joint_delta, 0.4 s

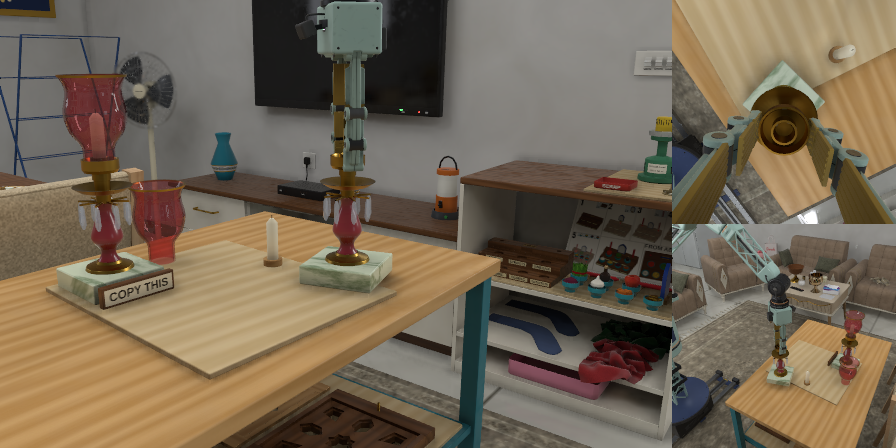R joints -11 48 87 -1 44 140, 892 162 232, 0 -1 -100, 78 -62 1, 58. Torso joints 228. Base. Camera 248 1016 390, 60 -76 -26, -79 -62 0

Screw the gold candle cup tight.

R500500500500500510525 B500500500
